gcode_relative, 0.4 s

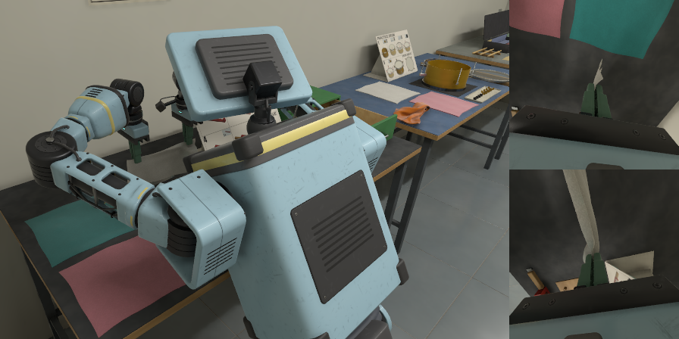R 539 -57 180, 0 1 -100, 100 0 0, 2. L 537 132 179, 0 0 -100, 100 1 0, 2. Base. Camera -434 571 749, 62 -60 -51, -68 -73 3

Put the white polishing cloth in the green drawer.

T1 G91 G1 X-34.0 Y-0.5 Z28.5 A0.0 B0.0 C0.0 S2.9
T2 G91 G1 X-34.9 Y-0.3 Z28.0 A0.0 B0.0 C0.0 S2.8
